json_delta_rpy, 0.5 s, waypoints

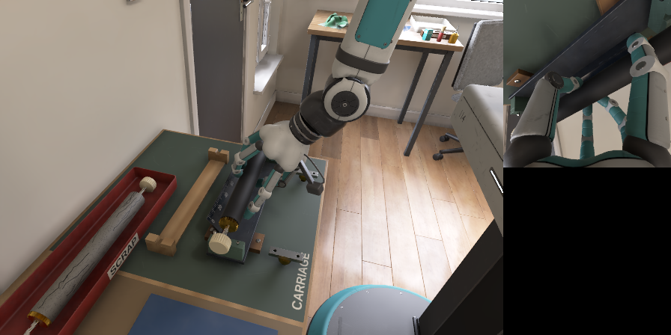R 521 31 88, 60 0 -80, 80 1 60, 32, tips 0 -25 146, 90 -29 145, 13 19 146, -13 20 145, -100 -33 140. Base. Camera 398 515 495, 19 -77 -61, -96 -27 4

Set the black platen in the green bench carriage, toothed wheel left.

{"arm": {"position": {"x": -0.4, "y": 0.3, "z": -2.2}, "rotation": {"roll": 0.0, "pitch": 0.1, "yaw": 0.0}, "grip": 0.11, "thumb": {"thumb_x": 0.0, "thumb_y": 30.3, "thumb_z": -19.8}, "index": {"index_x": 0.3, "index_y": -0.1, "index_z": 0.0}, "middle": {"middle_x": -9.0, "middle_y": -25.0, "middle_z": -15.0}, "ring": {"ring_x": 9.0, "ring_y": -23.0, "ring_z": -14.0}, "little": {"little_x": -0.6, "little_y": -0.1, "little_z": -0.3}}, "base": {"forward": 0.1, "left": 0.0, "turn_left": 0.0}}
